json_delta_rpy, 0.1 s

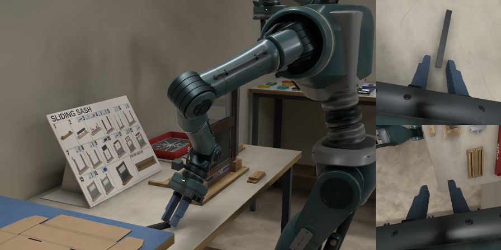R 278 -263 464, 0 -2 -100, 100 2 0, 34. L 326 362 21, 26 52 -81, 89 -46 -1, 28. Base. Camera -308 1478 558, 45 -87 -21, -89 -46 0

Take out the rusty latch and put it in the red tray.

{"left": {"position": {"x": -2.8, "y": -6.7, "z": 18.3}, "rotation": {"roll": -0.9, "pitch": 0.1, "yaw": 0.0}}}
